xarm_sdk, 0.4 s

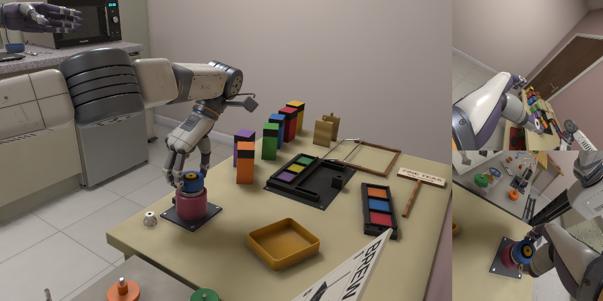R 547 -403 91, 0 0 -100, -98 18 0, 52, tips 14 13 124, 24 80 125, 6 79 126, -10 42 56, -22 41 51. L 587 49 386, 28 -94 -17, -96 -27 -6, 96, tips 15 12 123, 21 -106 124, 4 -106 125, -13 -107 122, -28 -104 102. Camera 30 -847 471, 75 51 -42, 57 -82 2
right.set_servo_cartesian([547.5, -402.7, 91.1, -179.9, 0.1, -100.3])
right.set_gripper_position(460)
right.move_thumb(14.0, 12.7, 124.4)
right.move_index(23.7, 79.9, 125.4)
right.move_middle(5.8, 79.4, 125.7)
right.move_ring(-10.0, 42.4, 56.0)
right.move_little(-21.7, 41.5, 51.3)
left.set_servo_cartesian([586.9, 48.6, 385.9, -160.5, -79.4, -93.4])
left.set_gripper_position(850)
left.move_thumb(15.0, 12.0, 123.1)
left.move_index(21.1, -105.6, 124.2)
left.move_middle(4.0, -106.2, 125.3)
left.move_ring(-12.6, -106.9, 121.5)
left.move_little(-28.2, -104.4, 102.2)

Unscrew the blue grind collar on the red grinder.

right.set_servo_cartesian([546.9, -402.7, 90.7, -180.0, 0.0, -121.7])
right.set_gripper_position(609)
right.move_thumb(14.9, 4.2, 124.4)
right.move_index(23.8, 88.7, 125.3)
right.move_middle(5.8, 88.8, 125.7)
right.move_ring(-9.9, 41.4, 60.0)
right.move_little(-21.2, 38.8, 55.5)
left.set_servo_cartesian([586.7, 48.7, 385.8, -160.4, -79.4, -93.4])
